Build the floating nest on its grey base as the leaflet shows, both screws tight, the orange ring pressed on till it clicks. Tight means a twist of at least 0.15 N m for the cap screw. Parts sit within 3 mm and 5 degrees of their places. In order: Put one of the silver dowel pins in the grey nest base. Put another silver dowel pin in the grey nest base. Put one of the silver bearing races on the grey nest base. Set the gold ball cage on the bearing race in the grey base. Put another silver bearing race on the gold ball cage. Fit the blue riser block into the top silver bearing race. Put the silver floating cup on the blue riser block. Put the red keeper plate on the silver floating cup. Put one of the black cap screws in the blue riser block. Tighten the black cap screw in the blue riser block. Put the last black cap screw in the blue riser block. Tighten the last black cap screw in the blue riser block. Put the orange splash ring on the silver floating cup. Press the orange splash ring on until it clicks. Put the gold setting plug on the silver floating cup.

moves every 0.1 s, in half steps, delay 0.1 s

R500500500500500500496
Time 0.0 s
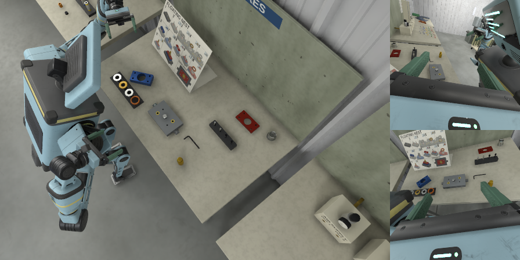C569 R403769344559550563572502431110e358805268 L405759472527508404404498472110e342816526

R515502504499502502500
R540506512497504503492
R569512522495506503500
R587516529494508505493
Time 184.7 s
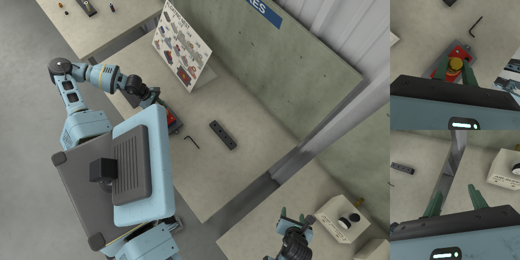C569 R582781274523577560593500464058e519766189 L448820403555581479463500407030e344753418

L500528500
L500524500
L500514500
hold
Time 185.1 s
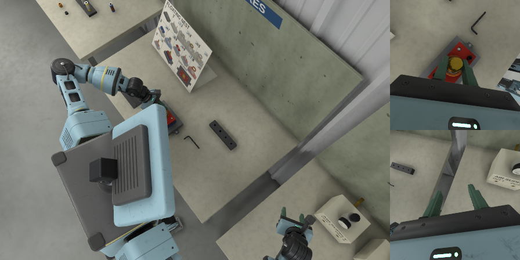C569 R582781274523577560593500464058e519766189 L448825403554581479463500407030e345755419

hold
L500500500500500500510
hold
hold
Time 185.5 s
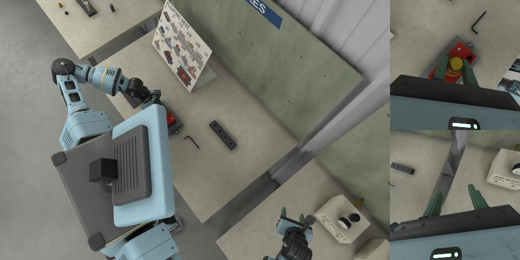C569 R582781274523576560593500464058e519766189 L448826403555581479463500407038e345755419

hold
L500498500
L500480500
L500460500
L498446499
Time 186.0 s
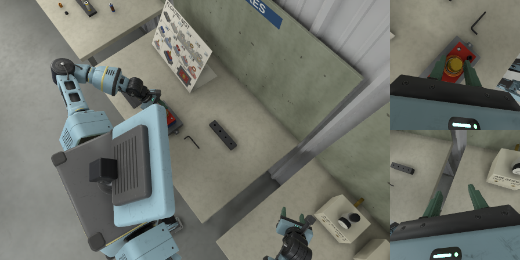C569 R582781274523577560593500464058e519766189 L448824403555581479463500407040e345754419

L496438501
L488434505
L476432510e465478477
L464430517
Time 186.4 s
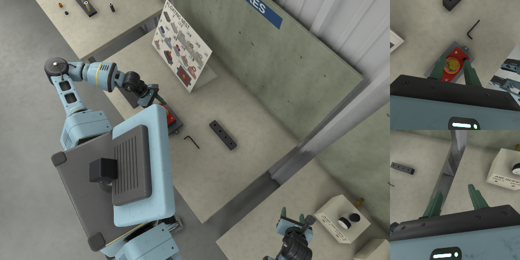C569 R582781274523576560593500464058e519766189 L446811404555581479463500407040e341750416

L457428519500500500500
L460444515
L472456511
L486476506
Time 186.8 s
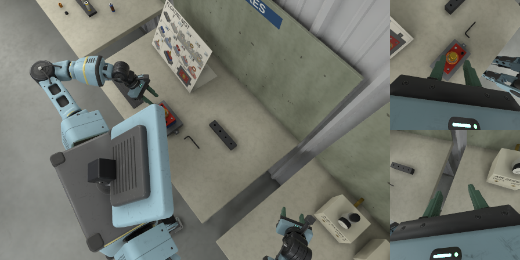C569 R581781274523577560593500464058e518765189 L438796407555581479464500407040e332745409

hold
hold
hold
hold
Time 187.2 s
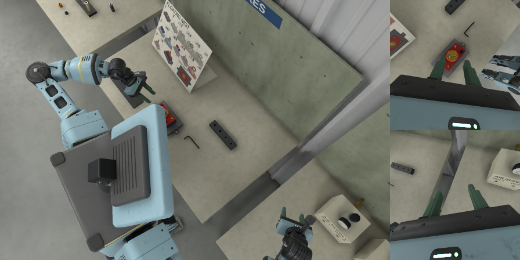C569 R582781274523577560593500464058e518765189 L436793408555581479463500407040e330744407

hold
hold
hold
hold
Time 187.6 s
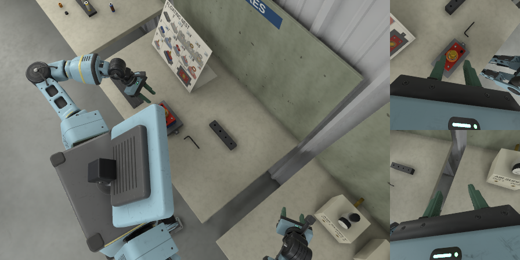C569 R582781274523576560593500464058e518765189 L436793408555581479463500407040e330744407

hold
hold
hold
hold
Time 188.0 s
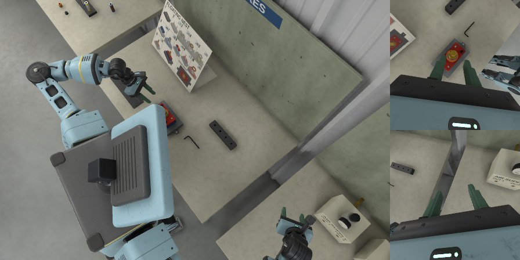C569 R582781274523576560593500464058e518765189 L436793408555581479463500407040e330744407

done
